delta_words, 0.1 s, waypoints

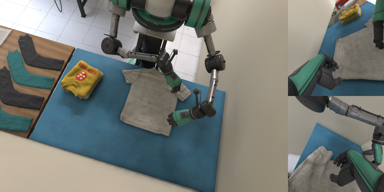R 256 926 424, 0 100 0, 79 0 -62, 32, tips 15 24 124, 21 70 126, 4 71 126, -13 70 122, -27 72 109. L 261 929 220, -1 100 1, 99 0 17, 27, tips 15 -26 124, 21 -68 125, 4 -68 125, -13 -68 121, -28 -71 109. Base. Camera 1031, 8 93 35, 100 -9 0

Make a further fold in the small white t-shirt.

R right 26 near 1 ccw 1 open 1t500500500i500500499m500500500r500500500l500499500 L left 5 down 3 near 11 cw 4 close 1t500500500i500501500m500500500r500500500l500500500 B500500500
